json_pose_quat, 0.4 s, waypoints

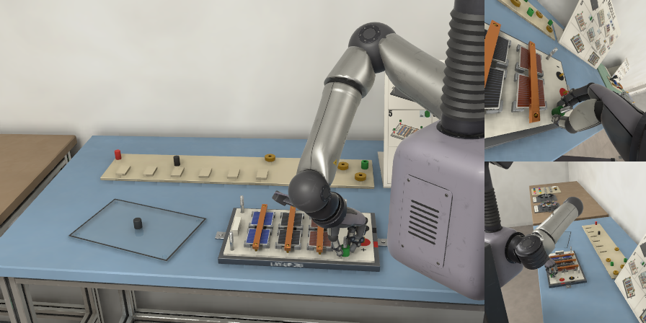R 293 -67 35, 1 -5 -100, -8 -100 5, 14, tips 13 26 104, 20 53 105, 5 51 105, -9 36 47. Base. Camera -297 663 694, 69 -57 -45, -65 -75 -5
{"arm": {"position": [0.293, -0.067, 0.035], "rotation": [0.026, 0.999, -0.041, 0.005], "gripper": 0.014, "thumb": [0.013, 0.026, 0.104], "index": [0.020, 0.053, 0.105], "middle": [0.005, 0.051, 0.105], "ring": [-0.009, 0.036, 0.047]}, "base": [0.000, 0.000, 0.000]}

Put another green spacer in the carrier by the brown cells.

{"arm": {"gripper": 0.022, "thumb": [0.013, 0.022, 0.104], "index": [0.020, 0.057, 0.105], "middle": [0.005, 0.057, 0.105], "ring": [-0.009, 0.035, 0.050]}}
